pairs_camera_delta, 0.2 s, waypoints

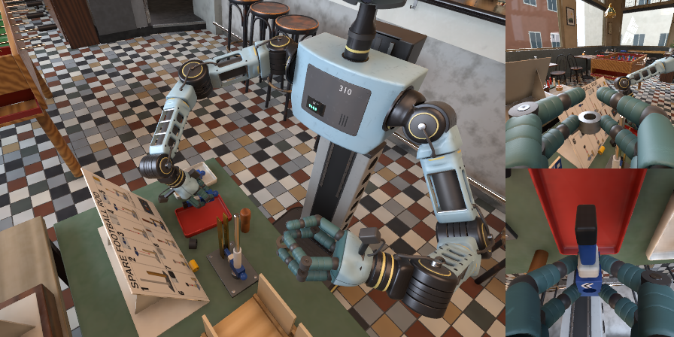R -159 90 957, 44 44 78, -47 -63 62, 18, tips 19 -18 130, 19 16 129, -19 17 130, -19 -17 130. L 63 122 503, -93 -27 24, 36 -64 67, 11, tips 19 15 129, 19 -12 127, -19 -18 131, -19 19 131. Base. Camera 847, 3 -71 -70

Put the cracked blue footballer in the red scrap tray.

R: position x=-1 y=+31 z=+30 rotation rx=-0.1 ry=-0.1 rz=+0.1 grip=-15 thumb thumb_x=+0 thumb_y=+17 thumb_z=-6 index index_x=+0 index_y=-30 index_z=-17 middle middle_x=+0 middle_y=-32 middle_z=-19 ring ring_x=+0 ring_y=+35 ring_z=-22 | L: position x=+0 y=+0 z=+0 grip=-11 thumb thumb_x=+0 thumb_y=-13 thumb_z=-7 index index_x=+0 index_y=+18 index_z=-10 middle middle_x=+0 middle_y=+29 middle_z=-15 ring ring_x=+0 ring_y=-29 ring_z=-15 | base forward=+0 left=+0 turn_left=+0.0
